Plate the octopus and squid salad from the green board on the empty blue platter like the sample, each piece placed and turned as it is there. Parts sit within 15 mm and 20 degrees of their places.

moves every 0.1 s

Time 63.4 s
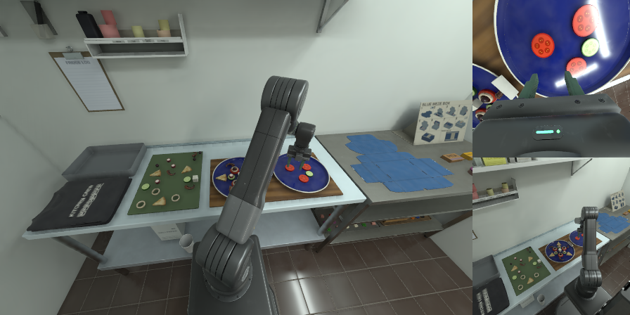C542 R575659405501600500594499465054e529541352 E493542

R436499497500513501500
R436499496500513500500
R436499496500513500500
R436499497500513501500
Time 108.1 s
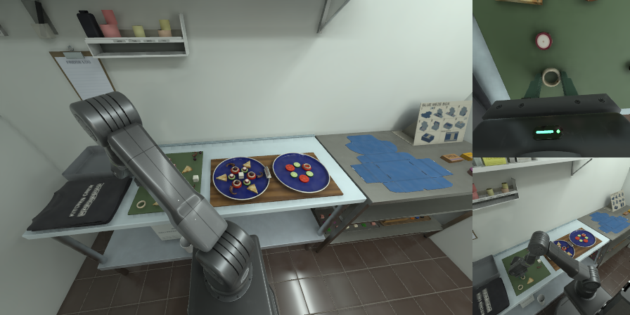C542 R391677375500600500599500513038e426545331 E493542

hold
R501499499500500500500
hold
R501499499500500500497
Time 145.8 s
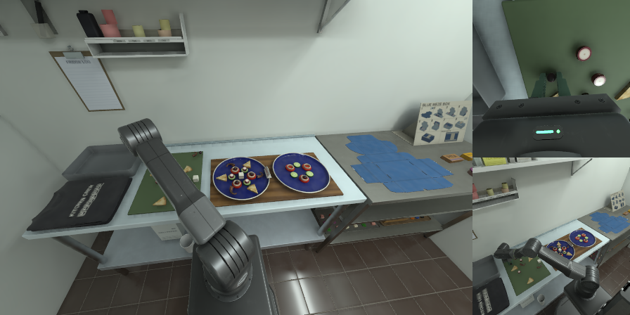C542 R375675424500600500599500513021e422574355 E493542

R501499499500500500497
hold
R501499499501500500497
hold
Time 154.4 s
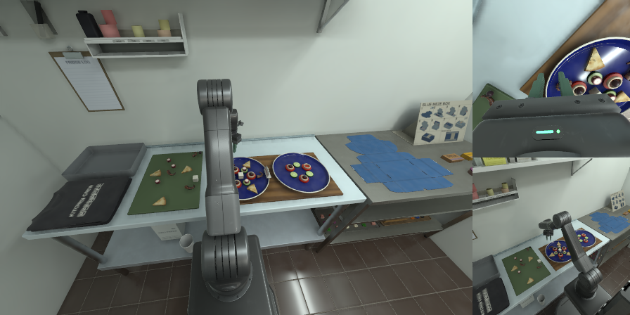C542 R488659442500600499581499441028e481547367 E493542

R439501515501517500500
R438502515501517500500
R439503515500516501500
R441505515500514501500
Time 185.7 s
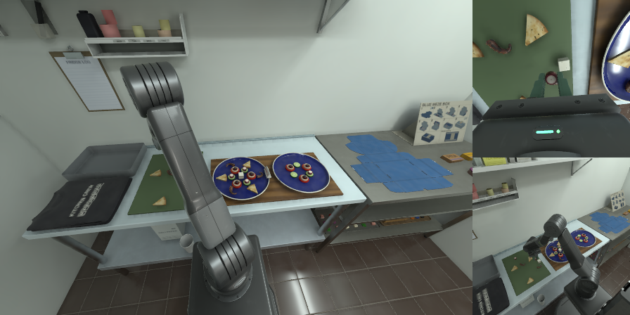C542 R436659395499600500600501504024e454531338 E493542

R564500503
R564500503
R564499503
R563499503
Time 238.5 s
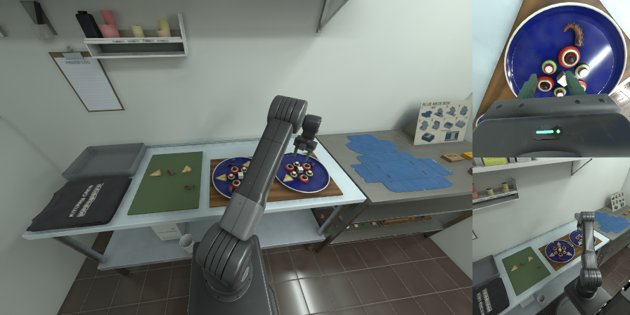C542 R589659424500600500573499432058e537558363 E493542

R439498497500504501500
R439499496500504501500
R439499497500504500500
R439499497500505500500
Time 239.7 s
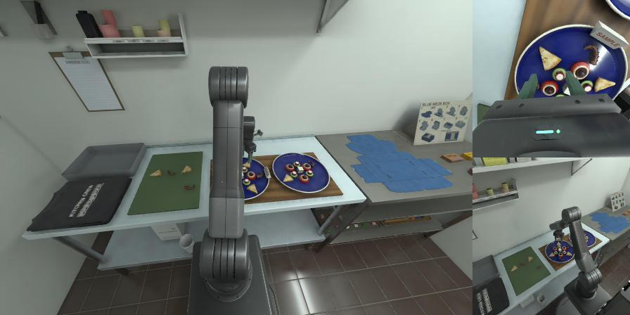C542 R509659421500600500558500419058e494536357 E493542

R439499497500505500500
R439499497500504501500
R440499497501504501500
R440499497501504500500
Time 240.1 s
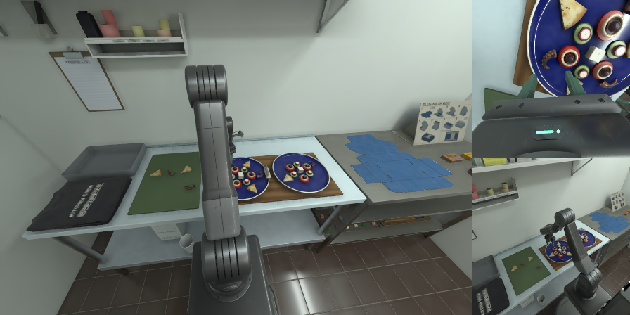C542 R482659420500600500552500415058e480535354 E493542

R440499497500504500500
R440499497500504501500
R440499498500504501500
R440500497500504501500
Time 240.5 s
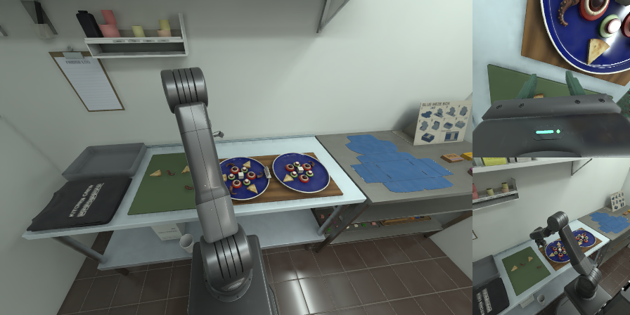C542 R455659419500600500547500412058e466536352 E493542

R440502497500504501500
R441505497
R444511498500501500500
R455520498
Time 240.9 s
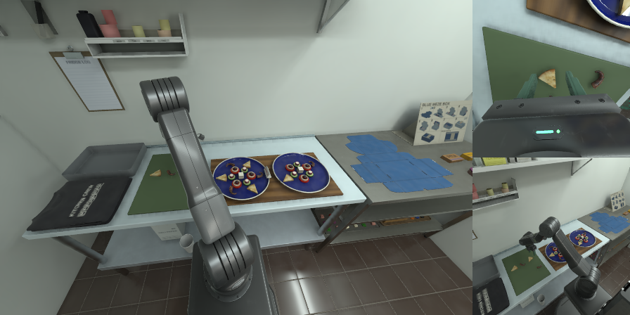C542 R429663418501600500544500410058e452542352 E493542

R469526498
R484524499
R495519499
R500510499
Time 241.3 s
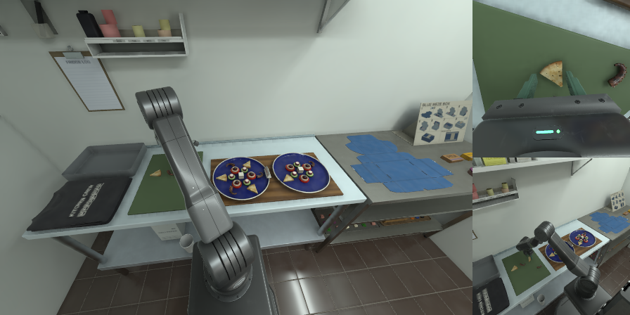C542 R423673418501600500544499410058e445549355 E493542

hold
hold
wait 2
R502499500
R503499500
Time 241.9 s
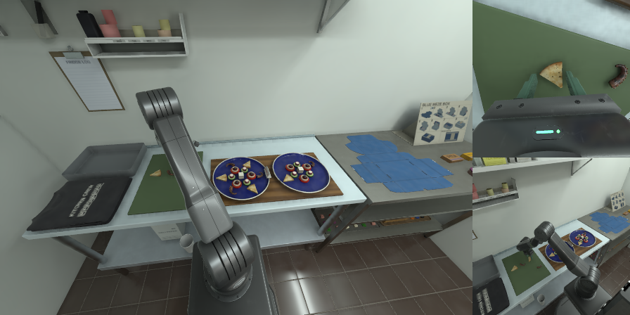C542 R423673418500600500544500410058e445549355 E493542

hold
hold
hold
R501504499
R501508499
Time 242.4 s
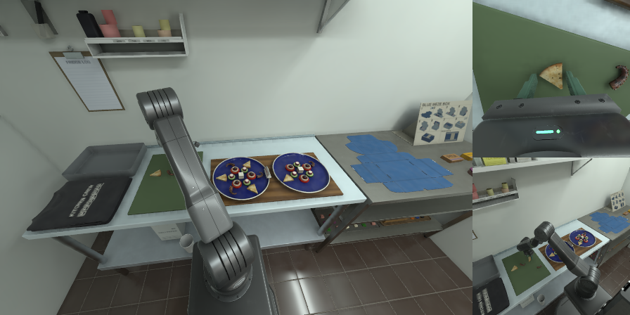C542 R423674418500600500544500410058e445550356 E493542

R501508499
R501506499
hold
R501500499500501501500
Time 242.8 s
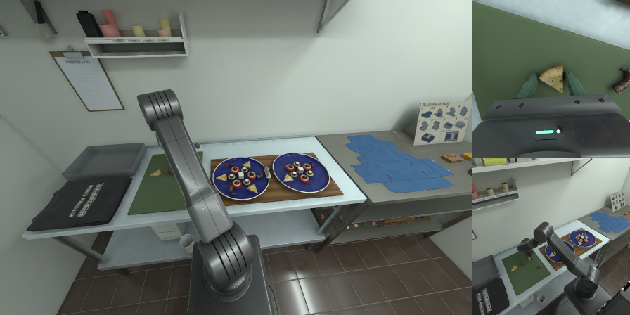C542 R423677418500600500544500410058e444551357 E493542

R501499499500501501497
R501499499500500500500
hold
R501499500500500500497
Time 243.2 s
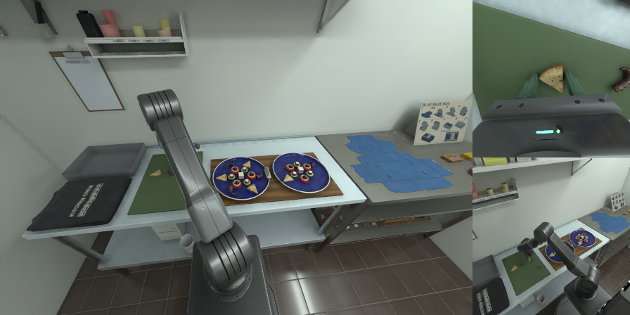C542 R423677418500600500543500410053e445551357 E493542

hold
R501499499500500500497
hold
R500499499501500500497
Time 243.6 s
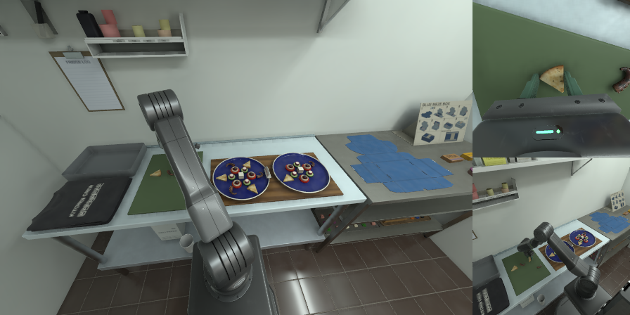C542 R423677418500600500543500410049e445551357 E493542

hold
R501499499
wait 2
R501499499500500500497
R501499499500500500496
R501499499500500500508
R501498499
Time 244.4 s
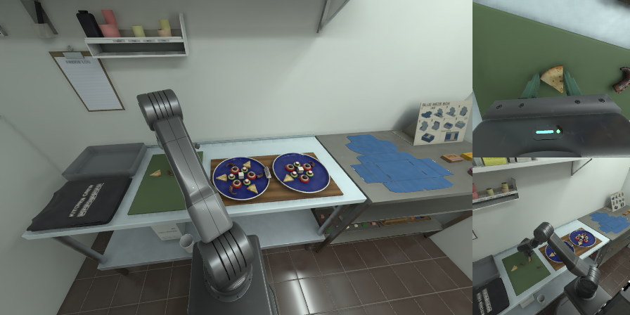C542 R423677418500600500543500410047e444551357 E493542

R501493499500500501508
R501485499
R504474498500500500500
R508467498
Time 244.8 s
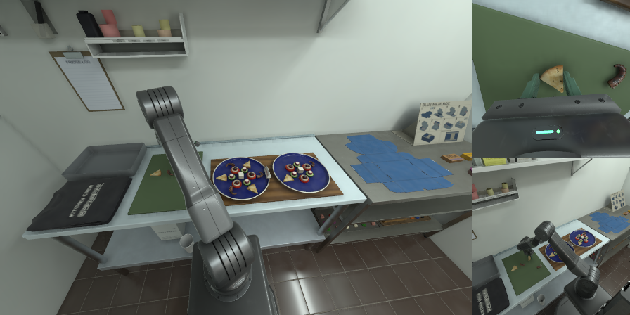C542 R424670417500600500543500410047e447547354 E493542

R524467497500497500500
R541473496499492500500
R554483494499488500500
R560493493500484500500
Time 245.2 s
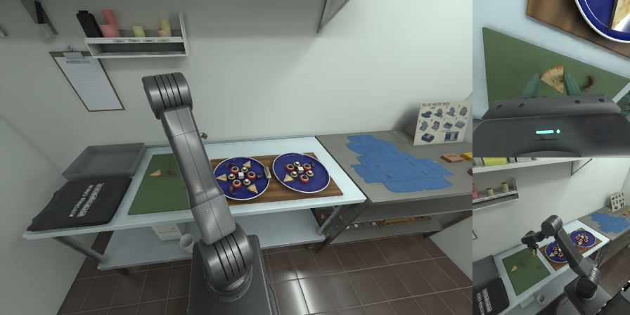C542 R440659416499600500553500415047e457538350 E493542

R562498493500481500500
R562499493500481499500
R562500494500481499500
R562500493500480499500
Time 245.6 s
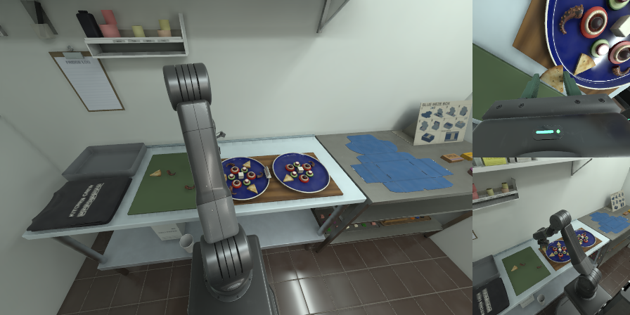C542 R467659413499600500575500434047e471533350 E493542

R563499493500480500500
R562499493500480500500
R562500493500480499500
R562500493501480499500
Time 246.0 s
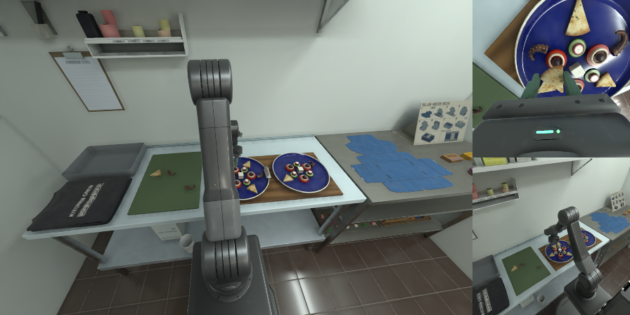C542 R495659411499600500592500460047e485531350 E493542

R562499493501480500500
R561499493500480499500
R561500493500480499500
R561500493500480499500
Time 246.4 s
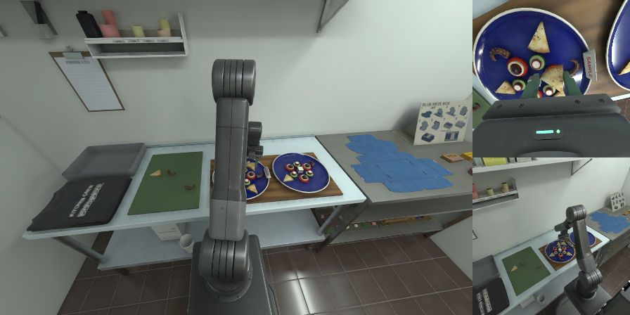C542 R522659408499600500599501490047e499531351 E493542

R562499493500480499500
R561499493500480499500
R561499494500480500500
R561500494500480500500
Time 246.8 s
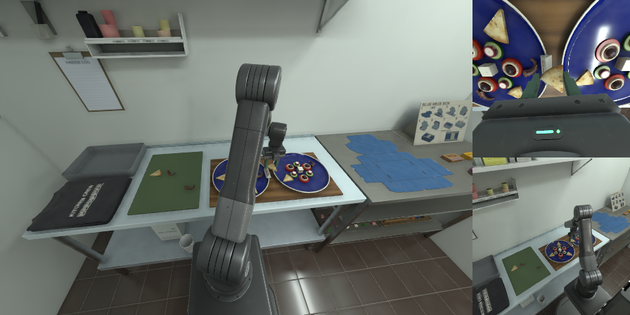C542 R550659406499600500598501521047e514534351 E493542

R561500493500480499500
R561499493500480499500
R561500493500480499500
R560502493500480499500
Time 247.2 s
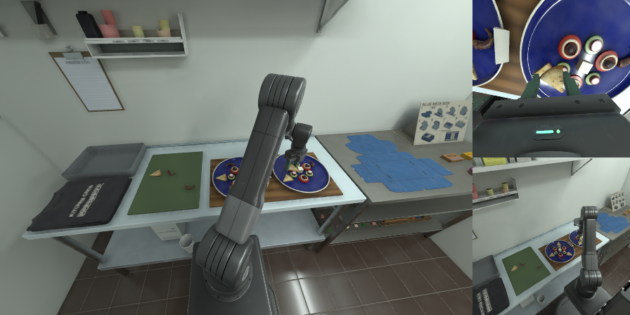C542 R577659403499600500587501549047e529541352 E493542

R560504493500482499500
R559505493501484500500
R553505493501488500500
R545505494500493499500
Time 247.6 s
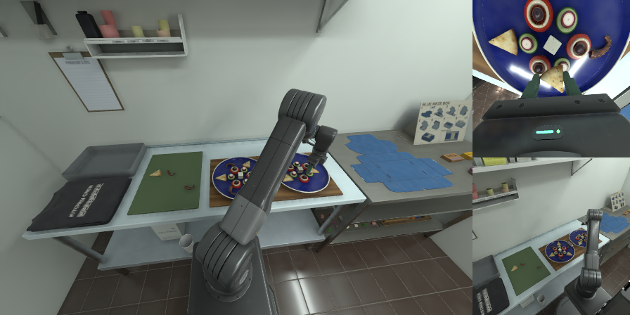C542 R603662400499600500573501569047e544551352 E493542

R533503496500497499500
R522502497
R510500498
hold
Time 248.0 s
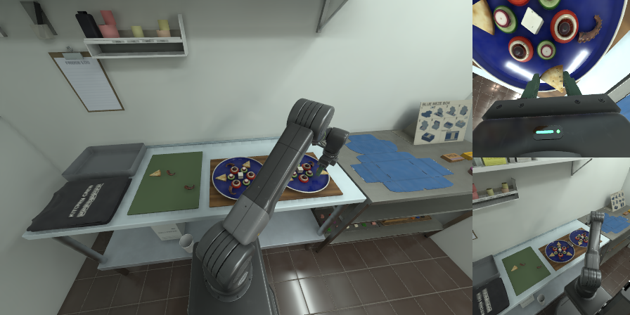C542 R614663399499600500571501571047e550556352 E493542

R499499499
hold
hold
hold
R498499499
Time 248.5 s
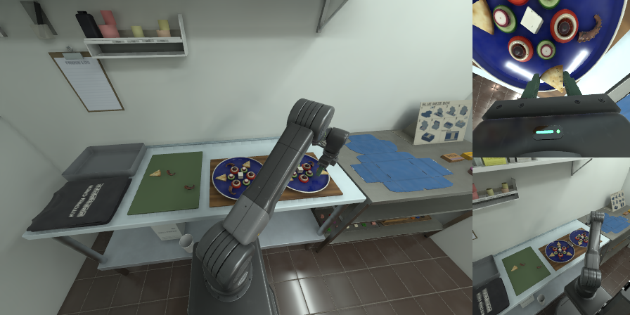C542 R614663399500600500571500571047e550556352 E493542

R497499499
hold
hold
hold
R499510500
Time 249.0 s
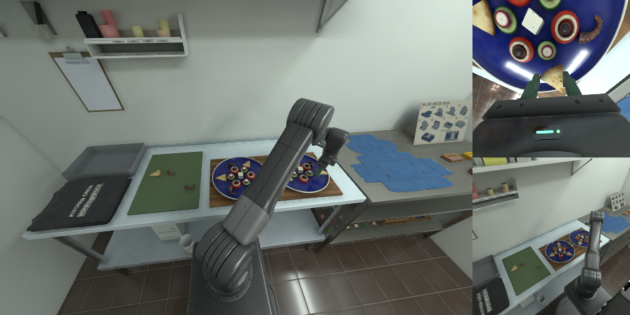C542 R614663399500600500571500571047e550556352 E493542

R499521500500499500500
R499523500
R499517499
R499512499
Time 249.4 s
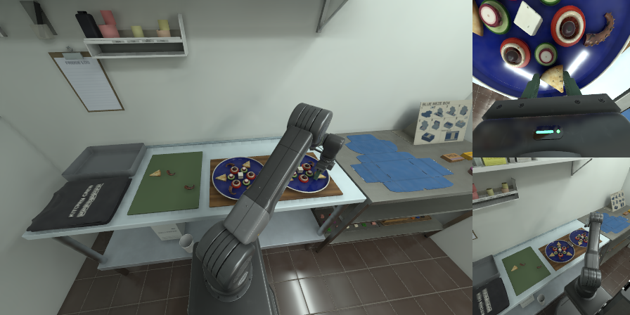C542 R613673399499600500570501571047e552561355 E493542

R499507499501500499510
R499503499500500500507
R499499499500500500500
R500499499
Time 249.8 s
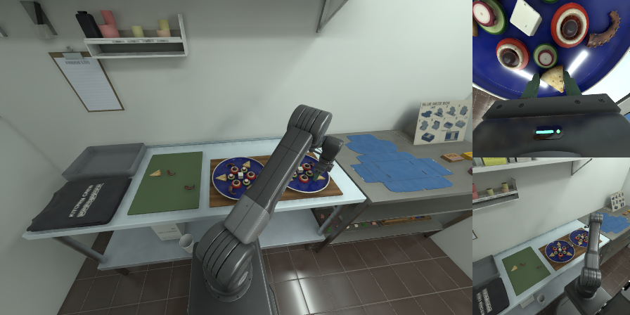C542 R613675400500600500570500571047e552562355 E493542

hold
hold
hold
hold
R499493499
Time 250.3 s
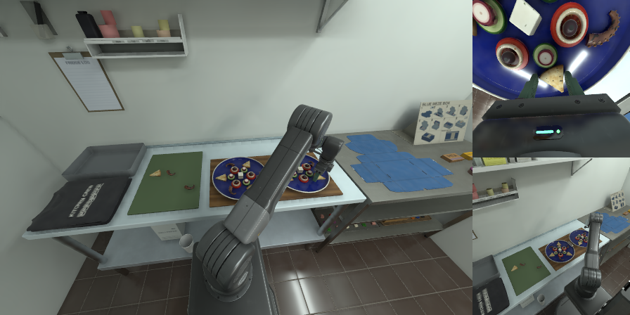C542 R614675399500600500570500571054e552562355 E493542

R498487499
R496477498
R491469498500500500474
R475470497500499500500
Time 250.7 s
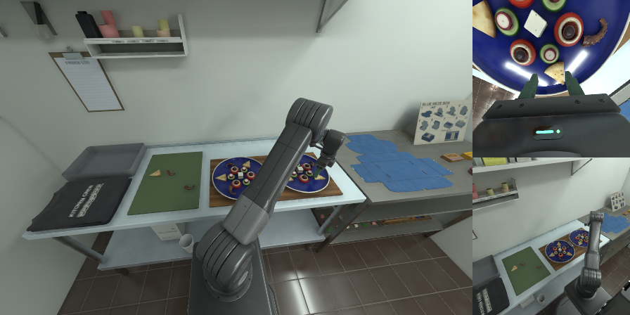C542 R610664399500600500570500571054e549556353 E493542

R458476496
R446486494500498500500
R441494493500497500500
R440498493500497500500
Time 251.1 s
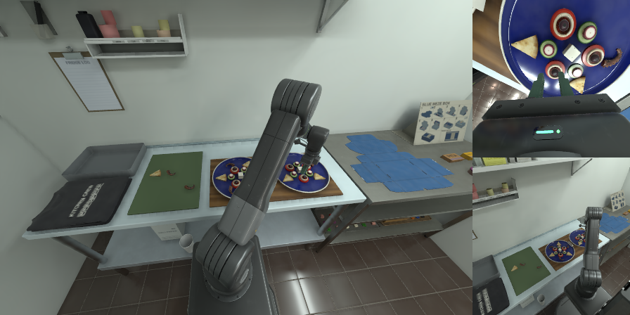C542 R587659397501600500567499574028e536542349 E493542

R439499494500497500500
R439499494500496501500
R439499493500496501500
R439499493500497500500
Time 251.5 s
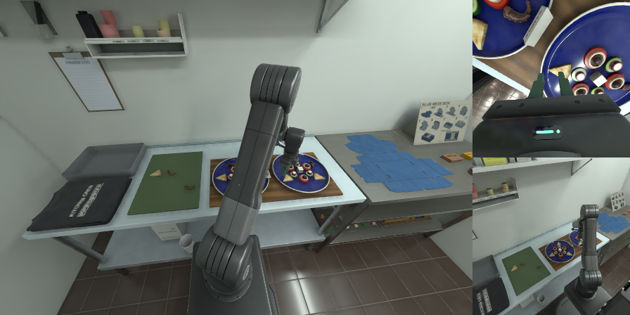C542 R560659394500600500563500577028e521533346 E493542

R439499493500497500500
R439499493500496501500
R439499494500496501500
R439499494500497501500
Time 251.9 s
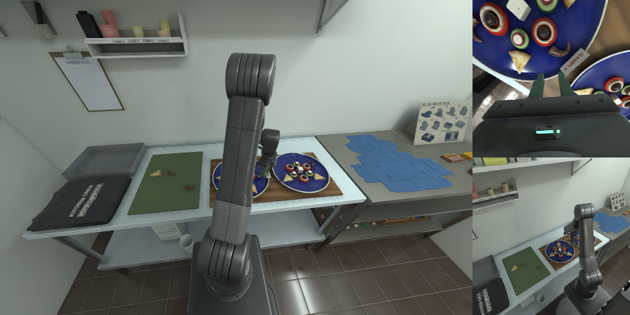C542 R533659392500600500559500581028e506527343 E493542

R439499493500497500500
R440499494500497500500
R440500494500496501500
R440499494500496501500
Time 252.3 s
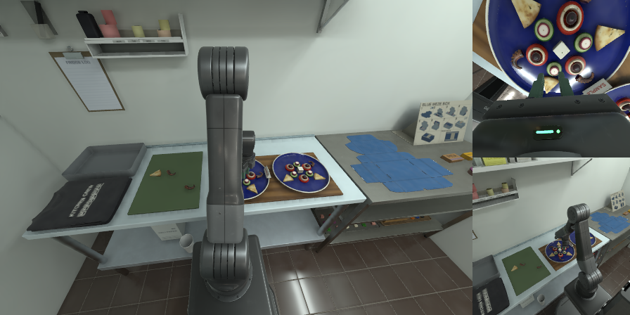C542 R506659389500600500555500584028e492524340 E493542

R439499494500497501500
R439499494500497501500
R440499494500496501500
R440500494500496501500
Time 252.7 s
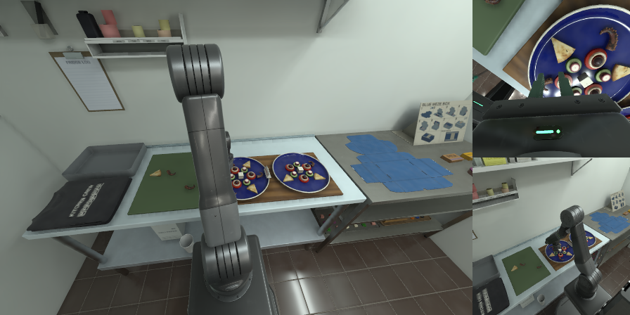C542 R480659386500600500550500587028e479523336 E493542

R439500494500497500500
R439500494500497500500
R440500494500497501500
R440503495
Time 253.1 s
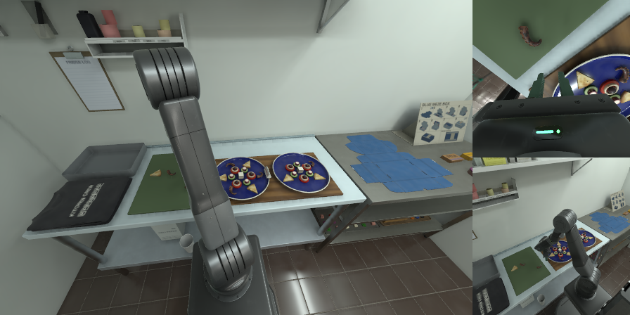C542 R453659384501600500546499589028e465524333 E493542

R442508496500499501500
R452516496
R464522497
R480523499
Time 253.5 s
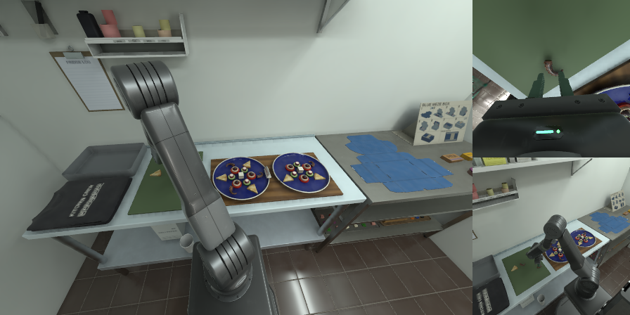C542 R434667382501600500546500589028e452530335 E493542

R493519500
R499510500
hold
hold
hold
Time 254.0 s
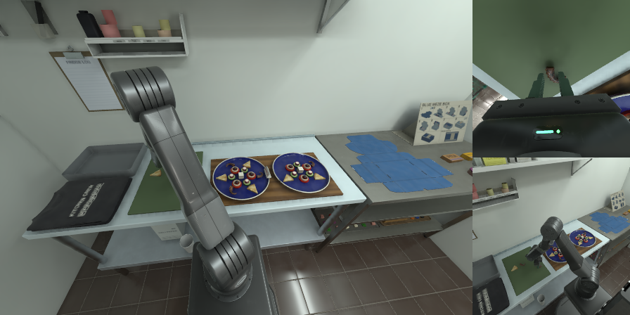C542 R433671382500600500546500589028e449533338 E493542

hold
R502499499
R503499500
hold
hold
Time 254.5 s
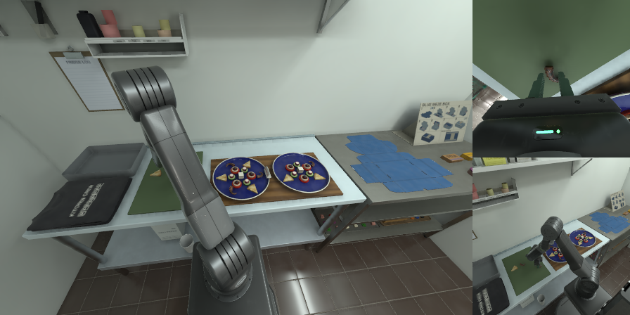C542 R433671382500600500546500589028e449533338 E493542

R501500499
hold
R501503499
R501509498500499500500
R500513498
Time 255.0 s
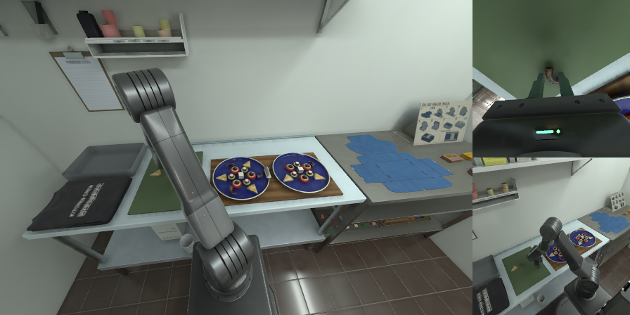C542 R433674382500600500545500589028e448534339 E493542

R500511499
R501506500
R502502499
hold
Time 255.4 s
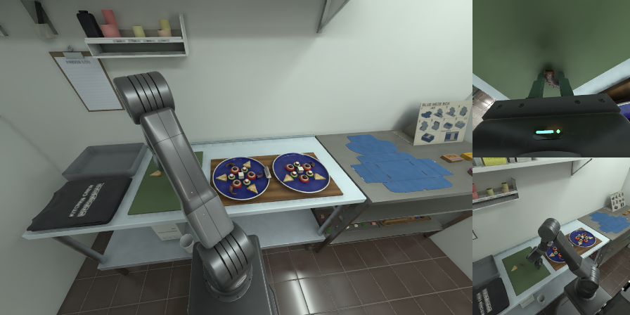C542 R433677382500600500545500589028e446536341 E493542

hold
R500499499500500500497
hold
hold
hold
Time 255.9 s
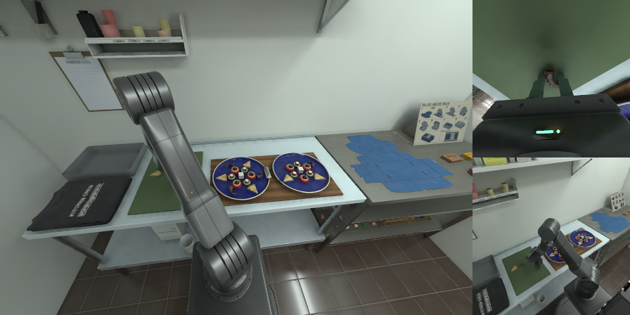C542 R433677382500600500545500589025e446536341 E493542

R501500499500500500497
hold
R501499500500500500497
hold
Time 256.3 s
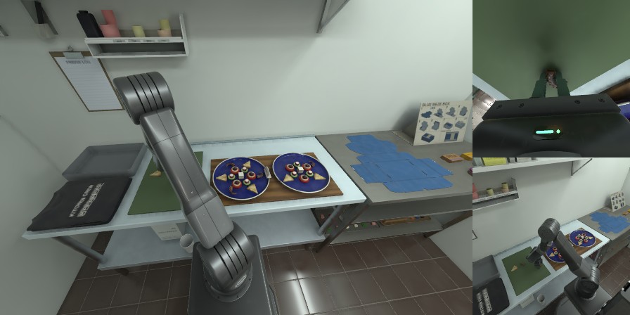C542 R433677382500600500545500589019e446536341 E493542

R501499499500500501497
hold
hold
hold
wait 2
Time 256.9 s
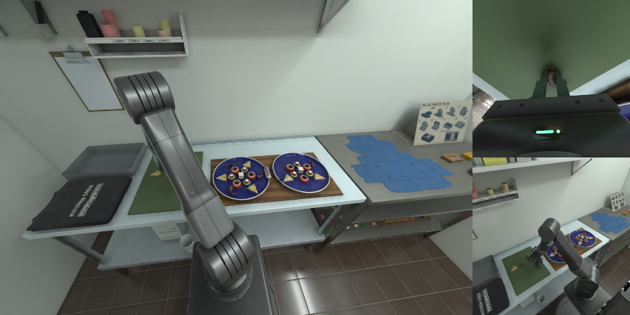C542 R433677382500600500545500589018e446536341 E493542

R501494499
R502486499
R503476499
R506468499
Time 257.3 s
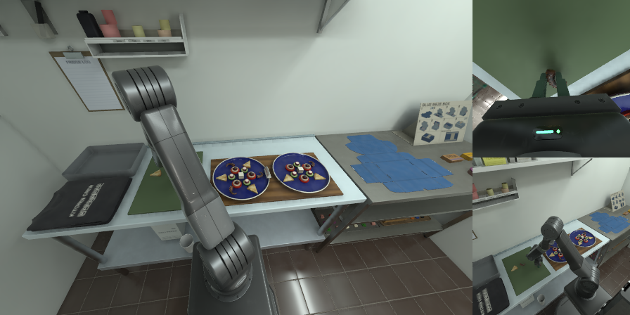C542 R434669382500600500545500589018e450533337 E493542

R521467500500501499500
R537472500500503499500
R551482500500506500500
R559492500500508500500
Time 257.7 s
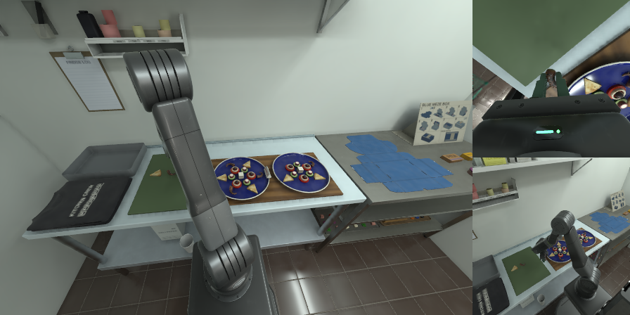C542 R451659382500600500551500586018e462524332 E493542

R561498500500509500500
R561499500500510500500
R562499501500510500500
R562500501501510499500
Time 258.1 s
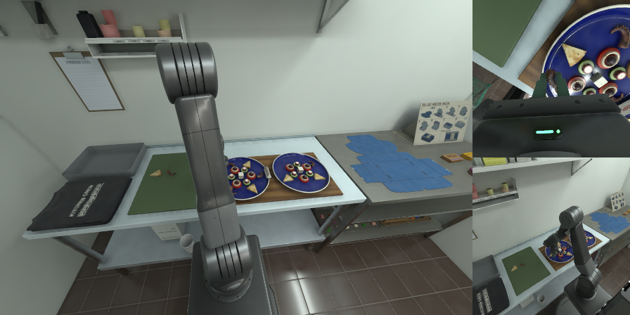C542 R478659383499600500563501578018e475522333 E493542

R561500500501510499500
R561500500500510499500
R562500501500510499500
R562500501500509499500
